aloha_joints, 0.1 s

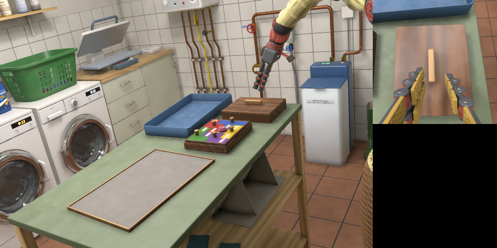R joints 34 46 16 55 25 45 -58, 793 -411 140, 44 7 -90, 16 -99 1, 34. Torso joints 242. Camera -151 946 629, 69 -64 -35, -72 -68 -17
[0.591, 0.802, 0.288, 0.954, 0.432, 0.792, -1.015, 0.26, 0.242]

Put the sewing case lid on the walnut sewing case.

[0.587, 0.818, 0.287, 0.943, 0.432, 0.787, -1.012, 0.26, 0.242]
